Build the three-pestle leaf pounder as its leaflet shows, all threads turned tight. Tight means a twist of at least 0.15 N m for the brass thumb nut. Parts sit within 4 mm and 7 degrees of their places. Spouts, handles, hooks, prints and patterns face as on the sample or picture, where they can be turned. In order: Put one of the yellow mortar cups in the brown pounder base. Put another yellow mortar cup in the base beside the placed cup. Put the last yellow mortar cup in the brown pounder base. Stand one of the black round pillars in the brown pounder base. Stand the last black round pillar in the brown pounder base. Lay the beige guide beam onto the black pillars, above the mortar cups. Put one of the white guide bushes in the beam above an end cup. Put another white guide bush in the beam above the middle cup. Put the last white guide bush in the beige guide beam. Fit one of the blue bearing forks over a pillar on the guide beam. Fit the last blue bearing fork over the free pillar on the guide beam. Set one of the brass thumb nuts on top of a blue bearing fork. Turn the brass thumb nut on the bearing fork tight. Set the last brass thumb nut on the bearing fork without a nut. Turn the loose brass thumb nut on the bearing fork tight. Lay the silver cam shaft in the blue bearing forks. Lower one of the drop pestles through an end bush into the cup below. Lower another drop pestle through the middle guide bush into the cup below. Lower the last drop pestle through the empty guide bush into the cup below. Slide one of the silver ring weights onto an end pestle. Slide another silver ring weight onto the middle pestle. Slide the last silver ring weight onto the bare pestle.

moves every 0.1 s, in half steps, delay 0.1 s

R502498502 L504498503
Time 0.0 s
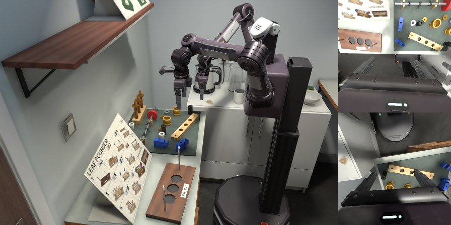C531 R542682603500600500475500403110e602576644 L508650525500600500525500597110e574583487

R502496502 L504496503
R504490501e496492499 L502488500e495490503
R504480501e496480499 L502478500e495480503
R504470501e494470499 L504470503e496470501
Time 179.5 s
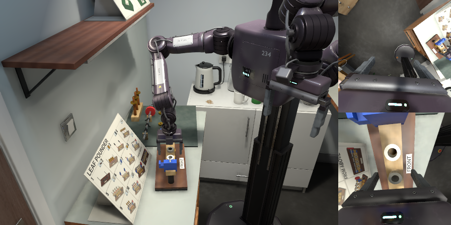C531 R492708501499600501600501499092e484595561 L567590385500600500438500579110e638523414

hold
hold
R502498500500500500460
R502500500500500500460
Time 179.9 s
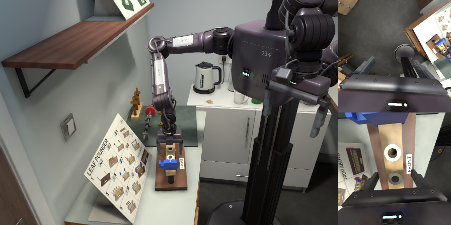C531 R492708501499600500600501499092e484595561 L567590385500600500438500579110e638523414

R502500500500500500460
hold
R502498502500500500460
R502498502500500500468
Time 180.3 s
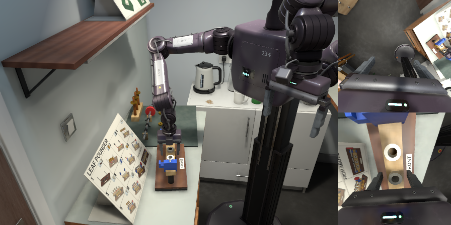C531 R492708501499600501600501499060e484595561 L567590385500600500438500579110e638523414

hold
hold
hold
hold
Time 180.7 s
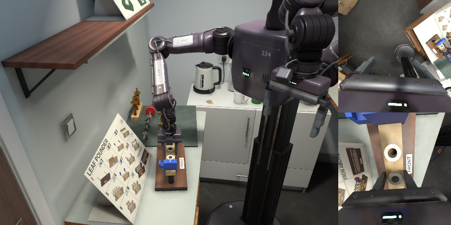C531 R492708501500600501600500499043e484595561 L567590385500600500438500579110e638523414

hold
hold
R500498500500500500492
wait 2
R501498496
R501498492
R502498484500502502500
R502498472498504502500e494498467
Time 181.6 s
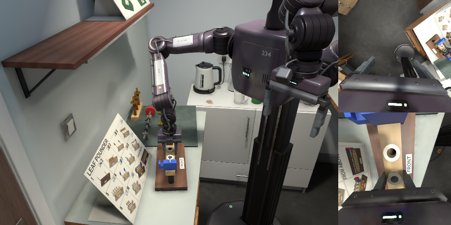C531 R492708501500600501600500499042e484595560 L567590385500600500438500579110e638523414

R504498458498508500500e494502459
R504498442498510500500
R504498428498514502500
R503498418496514501500
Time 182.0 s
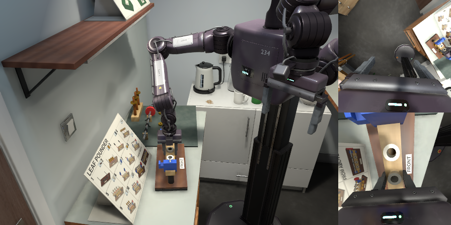C531 R492708500500600502600500498043e483595556 L566589388500600499438501579110e637523414

R502498424494512501500
R503498432494510501500
R504498438494510501500
R504498440494512503500
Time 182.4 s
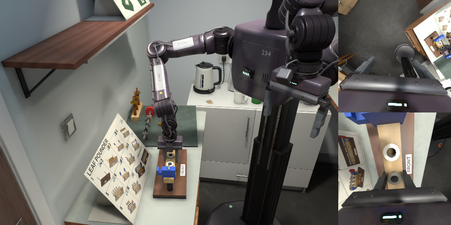C531 R493708489500600503600500491043e482597546 L567590385500600500438500578110e637523414

R504498440494512503500
R503498434494512501500
R504498430494514501500
R504498428494514501500
